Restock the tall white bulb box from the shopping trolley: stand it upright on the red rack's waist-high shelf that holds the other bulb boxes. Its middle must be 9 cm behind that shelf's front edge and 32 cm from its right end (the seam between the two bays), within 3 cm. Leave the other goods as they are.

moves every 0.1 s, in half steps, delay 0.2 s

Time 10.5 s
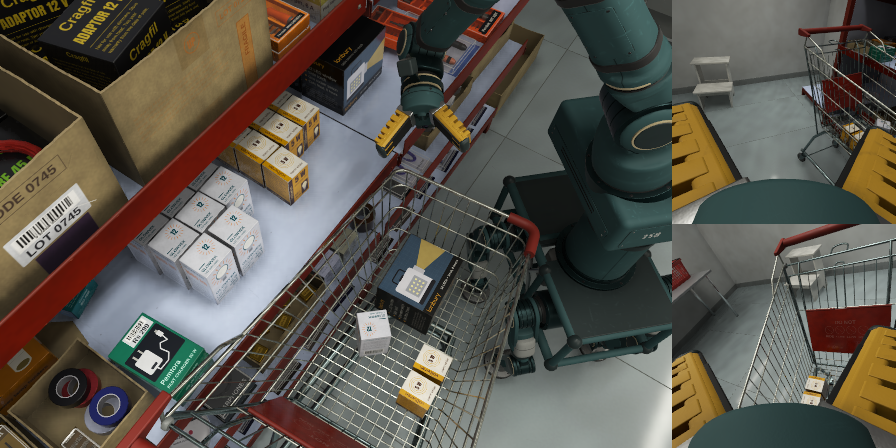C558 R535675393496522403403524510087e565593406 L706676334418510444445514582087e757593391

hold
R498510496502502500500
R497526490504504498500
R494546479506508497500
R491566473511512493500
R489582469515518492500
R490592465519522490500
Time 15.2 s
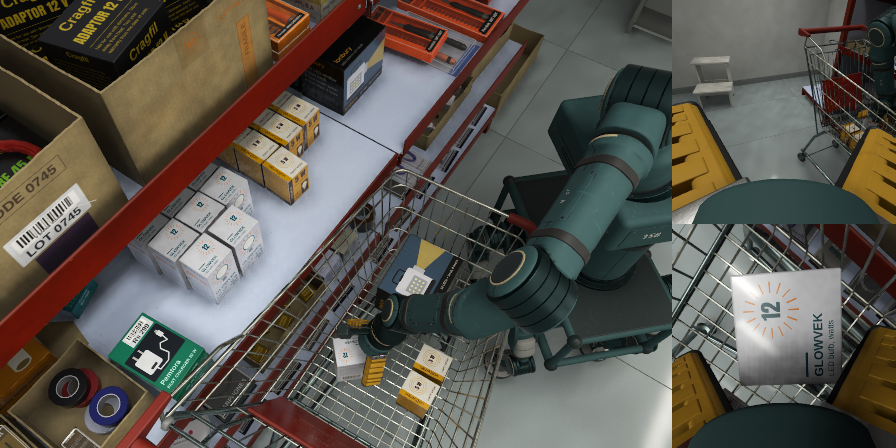C558 R513797351460591490476500597087e567678335 L706676334418510444445514582087e757593391

R502498500500500500460
R500500500500500500460
R500500500500500500460
hold
R500500500500500500460
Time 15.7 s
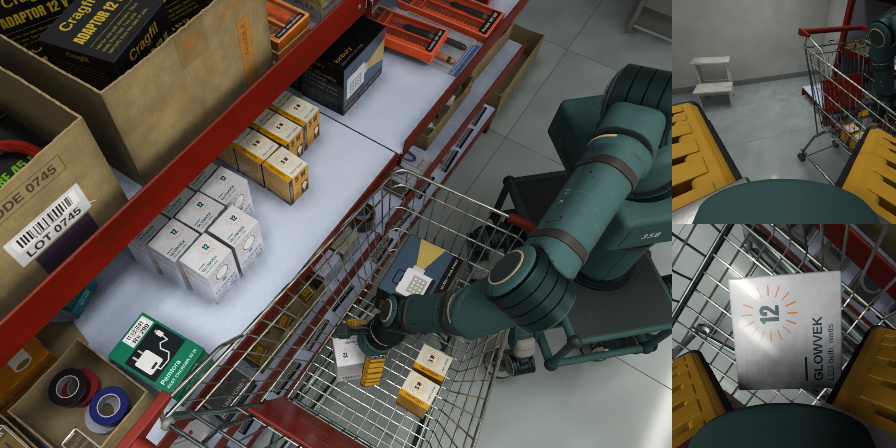C558 R513796351460591491476500597077e567678335 L706676334418510444445514582087e757593391

R500500500500500500490
R500500500500500500490
R500500500500500500490
R500500500500500500490
hold
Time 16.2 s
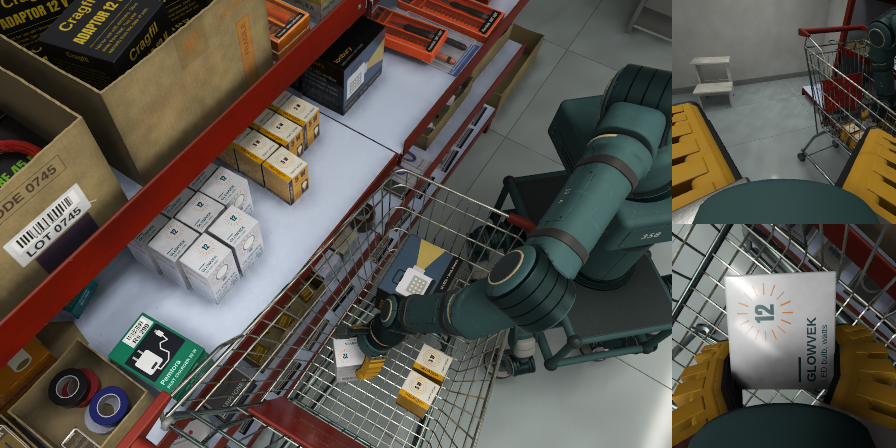C558 R513796351460591491476499597060e567678335 L706676334418510444445514582087e757593391

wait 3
R500480500
R500458500
R498432498
R500412500
R500396500500506500500
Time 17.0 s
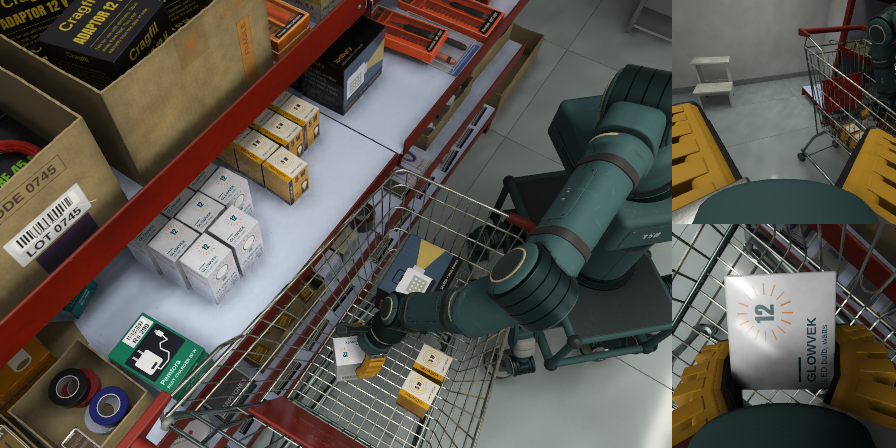C558 R513791351460591491476500597060e567670334 L706676334418510444445514582087e757593391

R500390500500512500500
R500388500500518500500
R498386500500522500500e514382520
R498388500500524498500e519388526
R498384500500526498500e518382540
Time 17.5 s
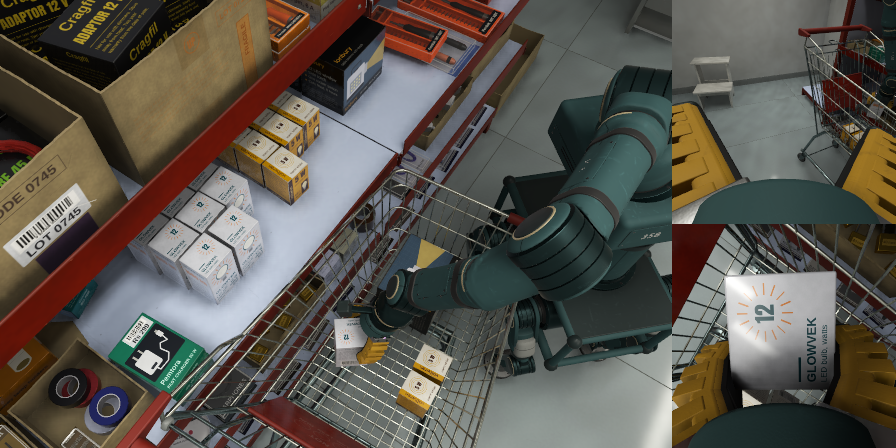C558 R513763351459591494485500599060e569641336 L706676334418510444445514582087e757593391

R500386502502528500500
R500386500502530500500
R500388500500530500500
R498386500500530500500
R494384503500530500500
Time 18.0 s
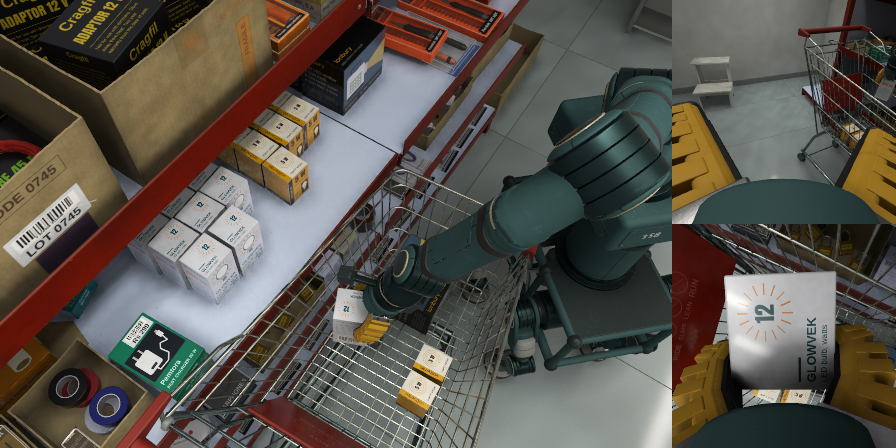C558 R513736352459591503507499600060e573617346 L706676334418510444445514582087e757593391

R491386507500530500500
R482388518500528500500
R473396529502526500500
R457414548502524500500
R443438564500522500500
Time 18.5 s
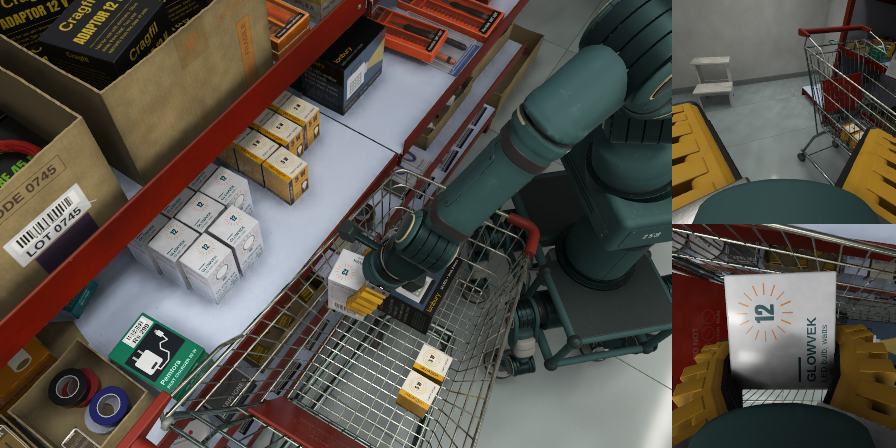C558 R511704354462591514534500594060e578593371 L706676334418510444445514582087e757593391

R431470577500516500500
R427498583500510500500e459516528
R423520582e445528526
R425536576e439536526
R431554563e433546521
